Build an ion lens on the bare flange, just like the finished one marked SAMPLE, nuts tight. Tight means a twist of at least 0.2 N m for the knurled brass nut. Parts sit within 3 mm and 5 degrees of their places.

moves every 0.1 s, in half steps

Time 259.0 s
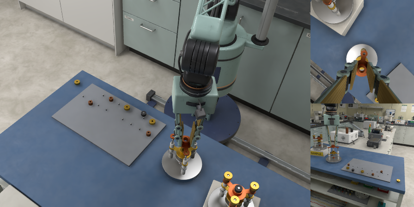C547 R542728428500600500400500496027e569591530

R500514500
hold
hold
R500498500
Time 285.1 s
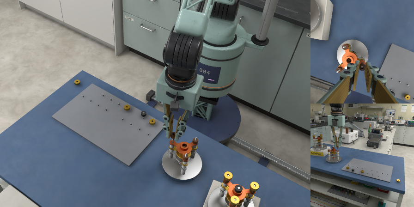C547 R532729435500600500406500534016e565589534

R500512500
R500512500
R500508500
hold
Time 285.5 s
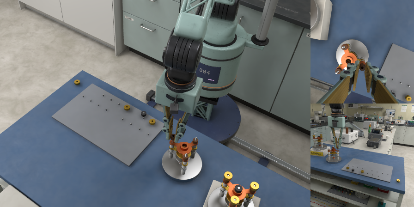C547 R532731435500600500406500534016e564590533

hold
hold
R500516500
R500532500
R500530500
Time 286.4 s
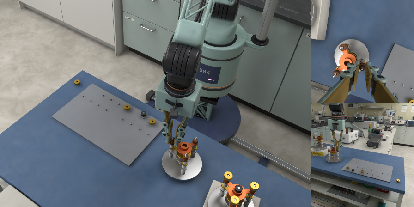C547 R532737435500600500406500534016e564592531

hold
R500500500500500500510
R500500500500500500509
hold
hold
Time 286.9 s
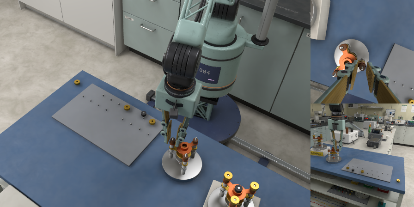C547 R532737435500600500406500534025e564592531

hold
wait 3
R500468500500496500500
R496438508500488500500
R483446540500466500500
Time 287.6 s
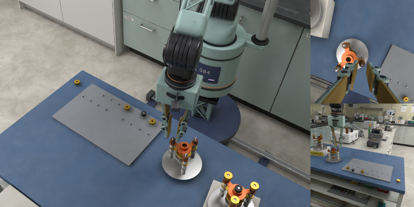C547 R532728436499600500404500527025e564589534

R470484567500444500508
R466514578500434500500
R469526575502434499500
R471536568503434500500
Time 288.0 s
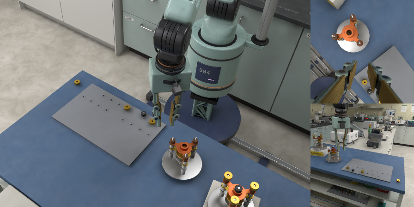C547 R525731451500600499401500485033e562583544

R473540564503434500500
R474542563501432502500
R473546561501432502500
R474550563501434502500
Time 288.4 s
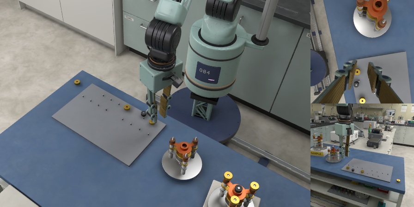C547 R519740465500600499422499438033e558582549

R475556557503436500500
R480550548503448500500
R485540536501464502500
R492520519501482502500
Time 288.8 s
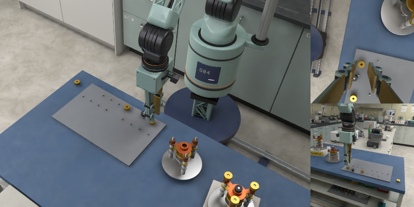C547 R515751476501600499453500412033e554583549

hold
R500500500
hold
R500504500
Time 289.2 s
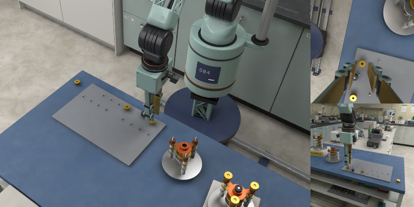C547 R514752476500600500454500411033e553583549

R502516499
R502528499
R500534500
R500532500
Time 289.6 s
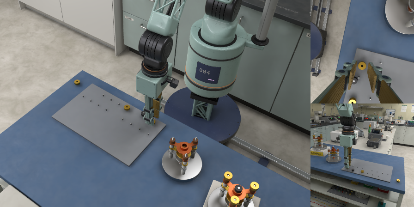C547 R515758476500600500454500411033e552585546

R501526502
R500516500
R500506500
hold
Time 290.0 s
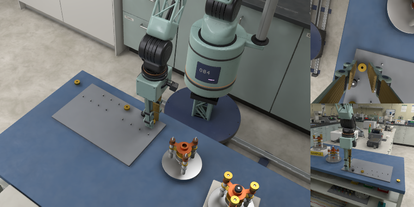C547 R515761476500600500453500411033e551587544

hold
R500498500498500501467
hold
hold
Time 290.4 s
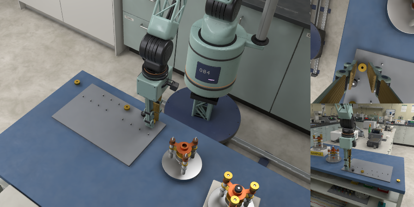C547 R515761476500600499453499411026e551586544

hold
hold
hold
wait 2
R500482500
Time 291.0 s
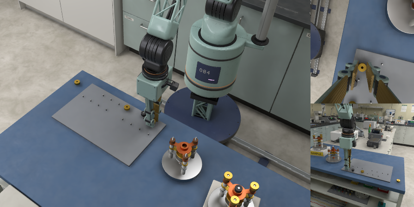C547 R515761476500600499453499411024e551586544

R500458497500496500500
R505428491502476499500
R511412478503452500500
R516410463503438500500
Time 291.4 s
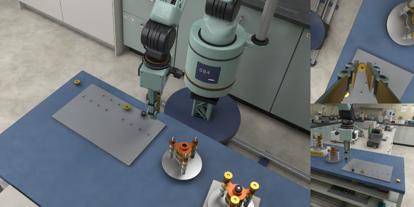C547 R516744472499600499476499403024e556581550

R522420448502432499500
R526434437502430499500
R529444432500428500500
R533454426499428498500
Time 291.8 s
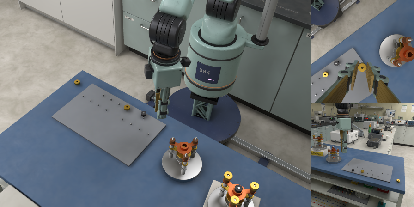C547 R522730459499600500529501404024e561580550

R533464421499430498500
R537476413499430498500
R537488410499432498500
R534504422499444498500
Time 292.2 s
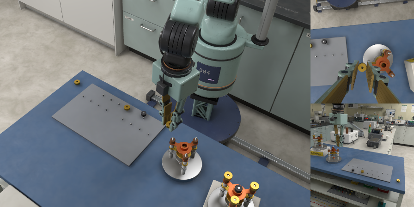C547 R530725440499600501572501431024e564585540

R525516443497462500500
R513514469496480498500
hold
hold
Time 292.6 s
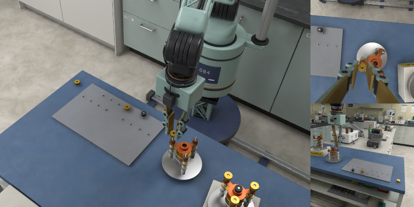C547 R532727435500600500581500441024e565589534

hold
R500506500
R500510500
R500510500
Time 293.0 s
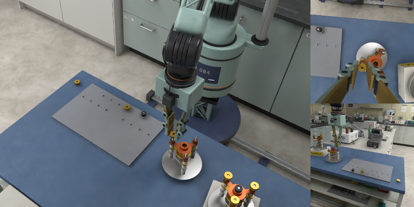C547 R532728435500600500580500441024e565589535

R500508500
R500508500
R499512498
R500514500
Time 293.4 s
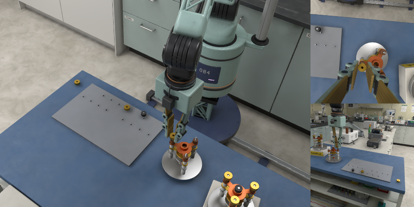C547 R532730435500600500580500441024e564590534

R500514500
R500508500
hold
hold
R500504500500532500500
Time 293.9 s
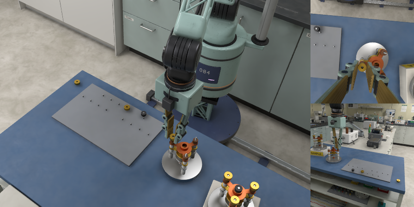C547 R532731435500600500579500439024e564590533

R500504500500566500500
R500504500500580500500
R500504500500582500500
R500504500500582500500
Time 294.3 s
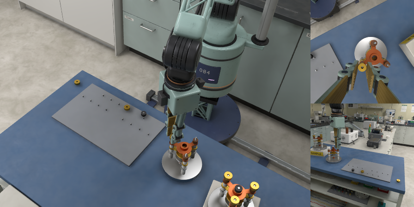C547 R532731435500600500530500405024e564590533

R499504498500582500500
R499504498500580500500
R499504498500580500500
R499504498500582500500
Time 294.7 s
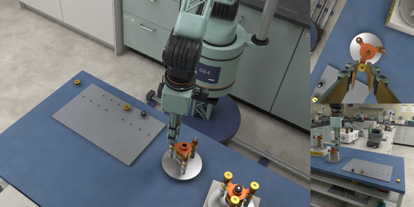C547 R532731435500600500470500404024e564590533

R499504498500580500500
R499504498500580500500
R499504498500580500500
R499504498500582500500
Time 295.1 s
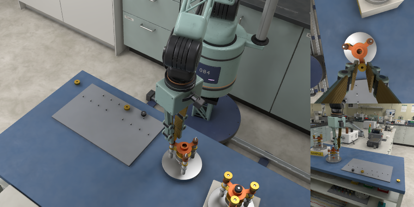C547 R532731435500600500421500438024e564590533

R499504498500582500500
R499504498500580500500
R499504498500580500500
R499504498500582500500
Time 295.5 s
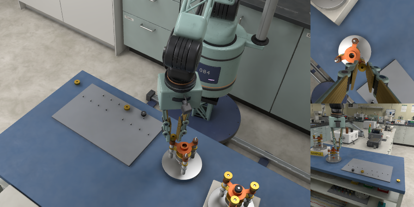C547 R532731435500600500400500495024e564590533

R499504498500582500500
R499504498500580500500
R499504498500580500500
R499504498500582500500
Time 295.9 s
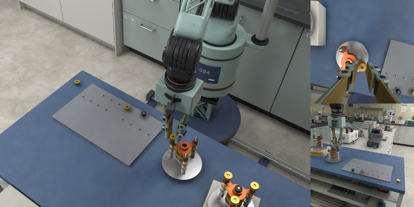C547 R532732435500600500415500553024e564590533

R499504498500582500500
R499504498500580500500
R499506498500580500500
R499506498500580500500
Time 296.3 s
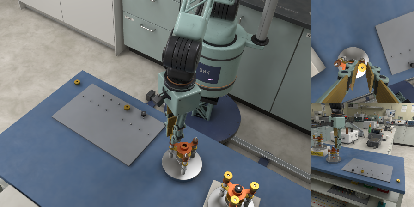C547 R532732435500600500461500592024e564590533

R500506500500580500500
R500506500500582500500
R500506500500582500500
R500506500500580500500
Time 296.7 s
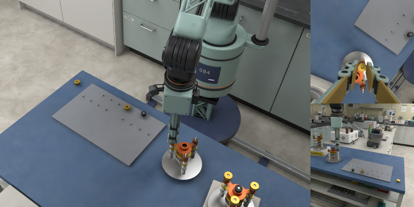C547 R532732435500600500521500598024e564590533

R500506500500580500500
R500506500500582500500
R500506500500582500500
R500506500500580500500
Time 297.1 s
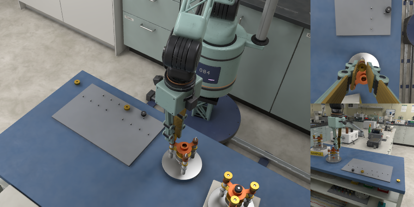C547 R532732435500600500568500573024e564590533

R500506500500580500500
R500506500500582500500
R500506500500582500500
R500506500500580500500
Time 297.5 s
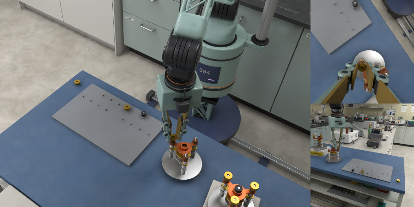C547 R532732435500600500599500514024e564590533

R500506500500560500500
hold
R499506498500506500500
hold
R500500500
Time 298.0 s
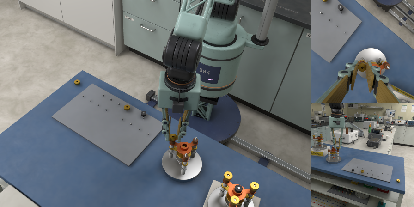C547 R532732435500600500600500495024e564590533

hold
hold
hold
hold
R500502500500466500510
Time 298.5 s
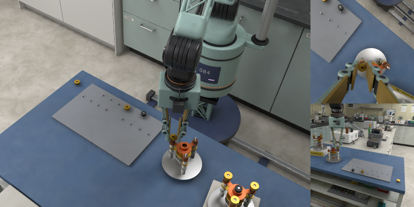C547 R532732435500600500600500495024e564590533

R499504498500432500509
R499506498500420500500
R500502500500420500500
R501500502500420500500
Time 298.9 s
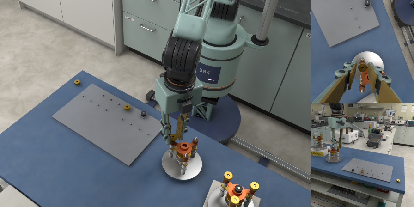C547 R532732435500600500587500549033e564590533

R500500500500422500500
R500500500500422500500
R500500500500420500500
R500500500500420500500
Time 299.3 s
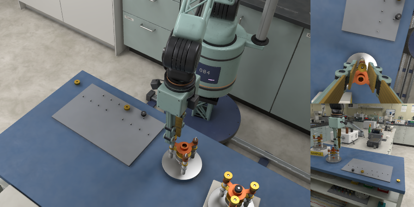C547 R532732435500600500551500586033e564590533

R500500500500422500500
R500500500500422500500
R500500500500420500500
R500500500500420500500
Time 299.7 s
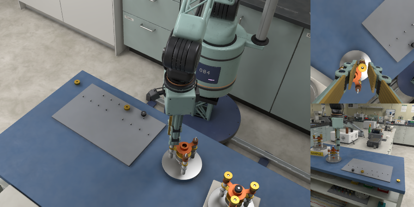C547 R532732435500600500485500599033e564590533

R500500500500420500500
R500500500500422500500
R500502500500422500500
R500500500500420500500
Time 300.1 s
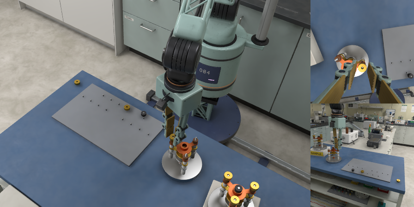C547 R532732435500600500431500572033e564590533

R500500500500420500500
R500500500500420500500
R500500500500420500500
R500500500500422500500
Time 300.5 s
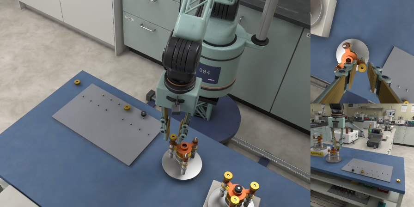C547 R532732435500600500402500519033e564590533

R500500500500422500500
R500500500500420500500
R500500500498420501500
R500500500498420501500
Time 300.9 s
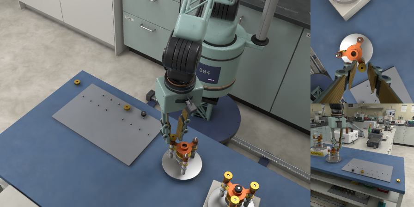C547 R532732435500600500409500460033e564590533

R500500500500420500500
R500500500500422500500
R500500500500422500500
R500498500500420500500
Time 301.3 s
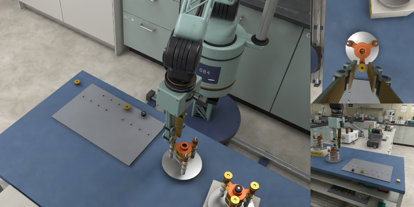C547 R532732435500600500442500419033e564590533

R500500500500420500500
R500500500500420500500
R500500500500422500500
R500500500500422500500
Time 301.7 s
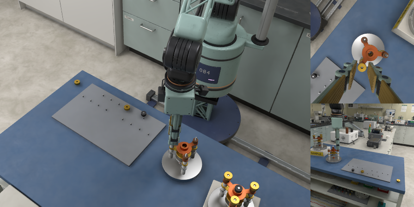C547 R532732435500600500506500400033e564590533

R500500500500420500500
R500500500500420500500
R500502500500420500500
R500500500500422500467
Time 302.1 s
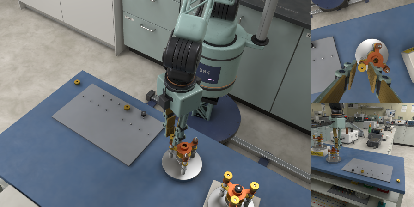C547 R532732435500600500563500422033e564590533

R500500500500464500500
R500500500500528500500
R500500500500570500500
R500500500500580500500
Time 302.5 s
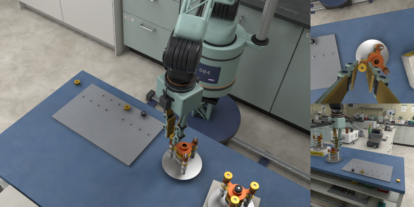C547 R532732435500600500556500417024e564590533

R500500500500580500500
R500500500500580500500
R500500500500580500500
R500500500500580500500
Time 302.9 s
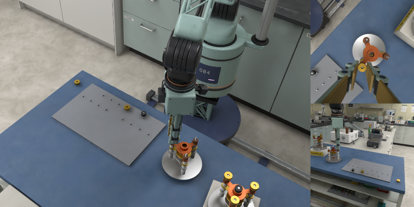C547 R532732435500600500506500400023e564590533

R500500500500580500500
R500500500500578500500
R500500500500578500500
R500500500500580500500
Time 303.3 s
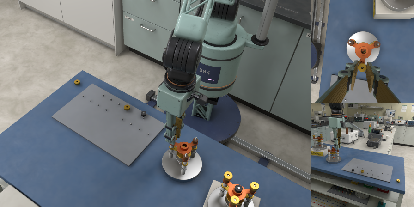C547 R532732435500600500442500419023e564590533

R499500498500580500500
R499500498500580500500
R500500497500580500500
R500500497500580500500
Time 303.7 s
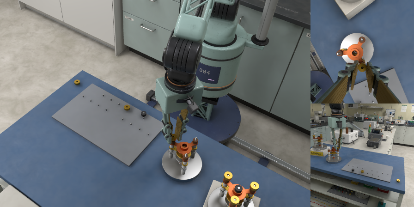C547 R532732435500600500405500467023e564590533

R499500498500580500500
R499500498498578501500
R499500498498580501500
R499500498500580500500
